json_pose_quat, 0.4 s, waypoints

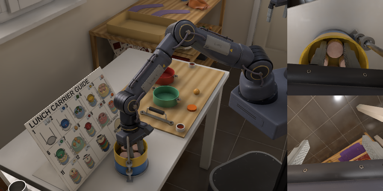R 403 -305 279, 0 0 -100, 0 100 0, 110. L 48 738 74, -19 -4 -98, -24 97 0, 34. Base. Camera -680 1099 918, 72 -39 -58, -48 -88 -1
{"right": {"position": [0.403, -0.305, 0.279], "rotation": [0.001, 0.000, -1.000, 0.000], "gripper": 0.110}, "left": {"position": [0.048, 0.738, 0.074], "rotation": [0.098, 0.121, -0.988, 0.010], "gripper": 0.034}, "base": [0.000, 0.000, 0.000]}

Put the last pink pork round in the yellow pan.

{"left": {"rotation": [0.095, 0.121, -0.988, 0.012], "gripper": 0.049}}
